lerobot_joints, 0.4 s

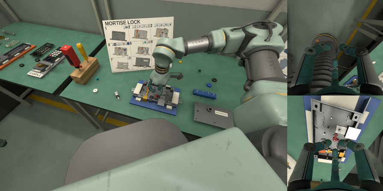R joints 94 46 -103 122 -122 94 99, 417 -197 64, 1 1 -100, -63 78 1, 22, tips 0 -20 147, 16 9 147, -16 9 146. L joints 110 89 -95 129 -125 126 16, 301 427 170, 0 0 -100, 94 33 0, 41, tips 0 21 147, 18 -11 147, -37 -22 146. Torso joints 316. Base. Camera 93 -20 539, 54 -17 -82, -29 -96 0
{"right_j1.pos": 93.9, "right_j2.pos": 45.9, "right_j3.pos": -103.0, "right_j4.pos": 121.7, "right_j5.pos": -121.7, "right_j6.pos": 94.4, "right_j7.pos": 98.7, "right_grip.pos": 16, "right_thumb_x.pos": 0.0, "right_thumb_y.pos": -19.7, "right_thumb_z.pos": 146.8, "right_index_x.pos": 16.5, "right_index_y.pos": 9.3, "right_index_z.pos": 146.8, "right_middle_x.pos": -16.5, "right_middle_y.pos": 9.5, "right_middle_z.pos": 146.5, "left_j1.pos": 110.0, "left_j2.pos": 89.4, "left_j3.pos": -95.4, "left_j4.pos": 129.4, "left_j5.pos": -125.1, "left_j6.pos": 126.2, "left_j7.pos": 15.6, "left_grip.pos": 29, "left_thumb_x.pos": 0.0, "left_thumb_y.pos": 20.6, "left_thumb_z.pos": 146.6, "left_index_x.pos": 18.4, "left_index_y.pos": -10.8, "left_index_z.pos": 146.9, "left_middle_x.pos": -37.0, "left_middle_y.pos": -21.9, "left_middle_z.pos": 146.4, "t1.pos": 315.8, "forward.pos": 0.0, "left.pos": 0.0, "turn_left.pos": 0.0}

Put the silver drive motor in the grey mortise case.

{"right_j1.pos": 97.4, "right_j2.pos": 40.3, "right_j3.pos": -104.9, "right_j4.pos": 118.6, "right_j5.pos": -117.3, "right_j6.pos": 93.4, "right_j7.pos": 74.0, "right_grip.pos": 21, "right_thumb_x.pos": 0.0, "right_thumb_y.pos": -23.2, "right_thumb_z.pos": 146.8, "right_index_x.pos": 20.1, "right_index_y.pos": 11.0, "right_index_z.pos": 146.9, "right_middle_x.pos": -20.1, "right_middle_y.pos": 11.9, "right_middle_z.pos": 146.6, "left_j1.pos": 110.0, "left_j2.pos": 89.4, "left_j3.pos": -95.4, "left_j4.pos": 129.3, "left_j5.pos": -125.1, "left_j6.pos": 126.2, "left_j7.pos": 15.6, "left_grip.pos": 29, "left_thumb_x.pos": 0.0, "left_thumb_y.pos": 20.5, "left_thumb_z.pos": 146.6, "left_index_x.pos": 19.1, "left_index_y.pos": -10.8, "left_index_z.pos": 147.2, "left_middle_x.pos": -37.1, "left_middle_y.pos": -22.0, "left_middle_z.pos": 146.3, "t1.pos": 315.8, "forward.pos": 0.0, "left.pos": 0.0, "turn_left.pos": 0.0}
